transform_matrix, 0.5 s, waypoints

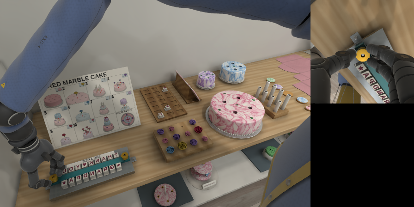R 799 191 908, 0 0 -100, 32 -95 0, 20, tips 0 -24 177, 15 17 178, -15 20 179. Camera 244 271 1563, 46 -62 -64, -82 -57 -3
matrix: 0.946 0.324 -0.005 0.799 0.324 -0.946 0.003 0.191 -0.003 -0.005 -1.000 0.908; gripper: 0.020; thumb: 0.000 -0.024 0.177; index: 0.015 0.017 0.178; middle: -0.015 0.020 0.179

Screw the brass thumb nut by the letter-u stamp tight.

matrix: 0.703 -0.711 -0.004 0.799 -0.711 -0.703 0.002 0.191 -0.004 0.002 -1.000 0.908; gripper: 0.003; thumb: 0.000 -0.012 0.172; index: 0.015 0.008 0.175; middle: -0.015 0.009 0.175
